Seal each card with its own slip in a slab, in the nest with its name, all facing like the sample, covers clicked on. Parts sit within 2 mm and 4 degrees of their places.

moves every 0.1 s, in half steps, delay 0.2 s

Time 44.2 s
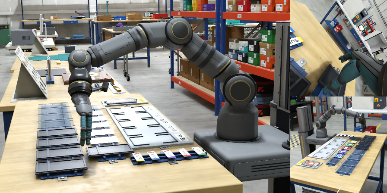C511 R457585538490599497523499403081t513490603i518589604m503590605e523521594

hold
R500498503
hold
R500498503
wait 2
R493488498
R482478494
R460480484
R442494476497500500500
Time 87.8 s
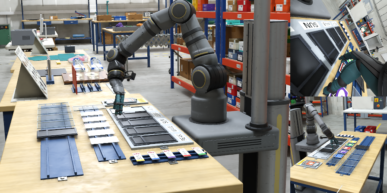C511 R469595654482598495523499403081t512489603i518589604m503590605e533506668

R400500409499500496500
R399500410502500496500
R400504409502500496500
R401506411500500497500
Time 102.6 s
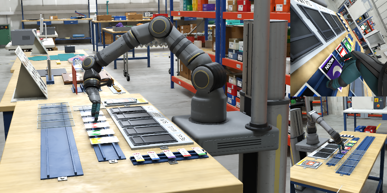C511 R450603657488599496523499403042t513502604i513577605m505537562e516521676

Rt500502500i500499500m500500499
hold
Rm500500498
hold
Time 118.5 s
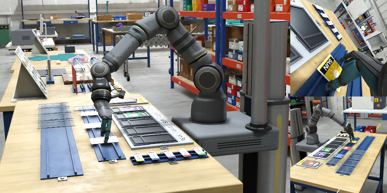C511 R466601589488599496523499403050t512497605i513581606m505537562e517512652

Rt500504500i500496500
Rt500504500i500496500
hold
Rt500501500i500500499
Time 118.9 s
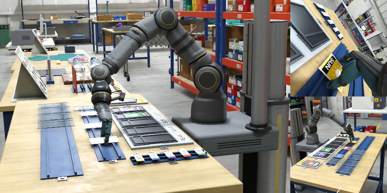C511 R466603589488599496523499403043t512501605i513577606m505537562e516513652

Ri500499500m500500499
Rm500500498
Rt500502500i500497500
hold
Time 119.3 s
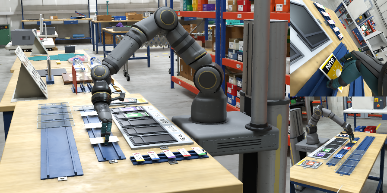C511 R466603589488599496523499403042t512502605i513576605m505537562e516513652

Rt501502500i500498500
R498498501m500500499
R498494501
R500486503t500502500
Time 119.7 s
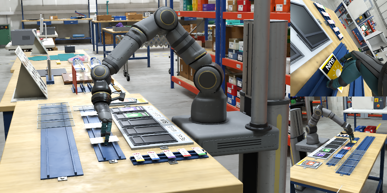C511 R466603589488599496523499403041t512502604i513575605m505537561e516513652

R505474512500500497500
R514466525500500494500
R525466547502500493500
R536470569502500490500
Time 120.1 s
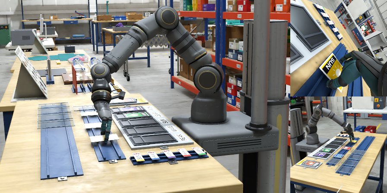C511 R466601589488599496523499403041t513503604i513575605m505537560e517512652

R546476587504500489500
R554482599504498486500
R556488605504498486500
R558492606504500486500
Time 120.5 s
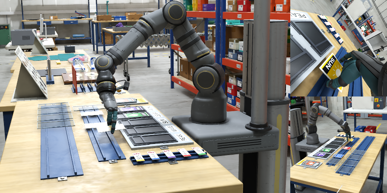C511 R472595600493600497523499403041t513503604i513575605m505537560e525507655

R558496606504500486500
R556500605504500486500
R556504605503500485500
R555508603504500486500
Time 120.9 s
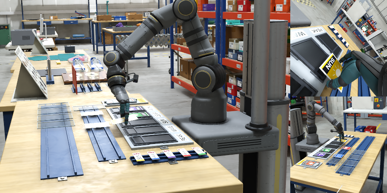C511 R482594618501600499523499403041t513503604i513575605m505537560e536503655

R549512593504500486500
R540514577504498489500
R529518555503498492500
R519518534
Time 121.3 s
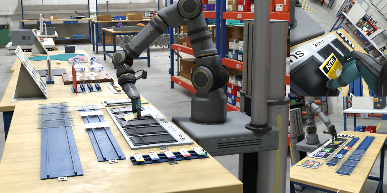C511 R492595636508600501522499403041t513503604i513575605m505537560e541501656

R510514518502500496500
hold
hold
hold
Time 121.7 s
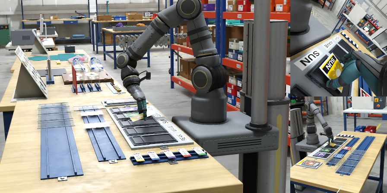C511 R496598643512599502523499403041t513503604i513575605m505537560e540502658

hold
hold
R497500500
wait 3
R498502501
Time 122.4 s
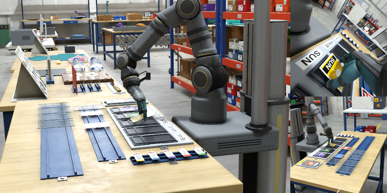C511 R496598643513599503523500403041t513503604i513575605m505537560e540502658

R498504501500500503500
R498506501
R498508501
R497508500
R497506500t499501500
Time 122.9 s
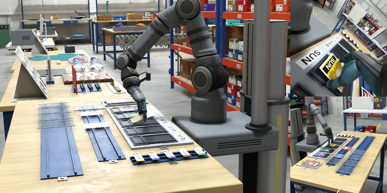C511 R496599644512599503523500403041t513503604i513575605m505537560e540502658

R497504500i500499500
Rt500499500i500501500
Ri500502500
Rt501498500i500502500
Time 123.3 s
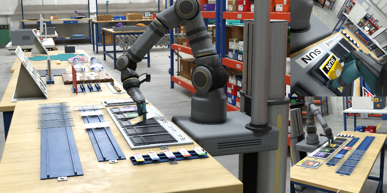C511 R496600644512599502523500403041t512502604i513575605m505537560e539502659

Rt500497500i500503500
Rt500495500i500506500m500500501
Ri500505500
Rt500498500i500502500m500500502
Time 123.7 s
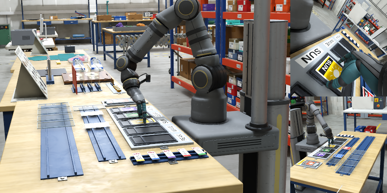C511 R496600644512599502523500403044t513501604i513577605m505537560e539502659

R498496501
R497490503
R488482508498500501500m500500501
R472476519498500504500
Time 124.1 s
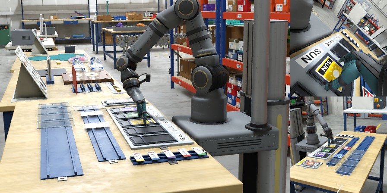C511 R495600644512599502523500403050t512497604i513582605m505537562e539502659

R449476536498500507500
R427480553498500510500
R412484566496500511500
R400488574498500513500
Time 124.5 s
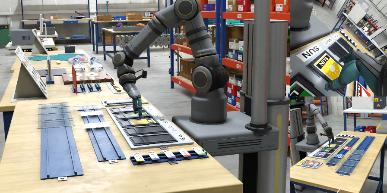C511 R490596648509600502523499403050t512497604i513582605m505537562e538502660

R394492579496500514500e446546563
R389498580497500515500
R389502580497500515500
R391506579497500515500
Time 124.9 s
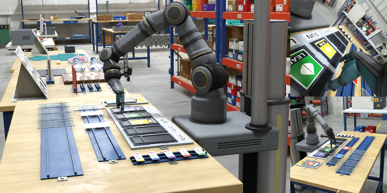C511 R472594660502600499523499403050t512497604i513582605m505537562e530508669

R397510573497500515500
R410514564498502513500
R430516550499502511500
R451520535499500508500
